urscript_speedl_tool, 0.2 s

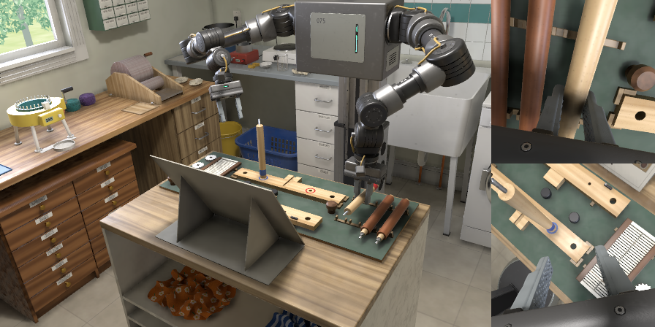R -95 590 1514, 16 87 -47, -96 2 -29, 52. L 296 755 1183, -5 100 -3, -80 -2 60, 23. Base. Camera 826, -4 46 89, 100 8 0

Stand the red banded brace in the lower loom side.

speedl(in_tool([0.164, -0.089, -0.020, -0.09, -0.67, 0.17]), a=5) # right
rq_move(134) # right
speedl(in_tool([0.007, 0.050, -0.068, -0.26, 0.50, 0.25]), a=5) # left
rq_move(255) # left
set_base([0.000, 0.000, 0.00])
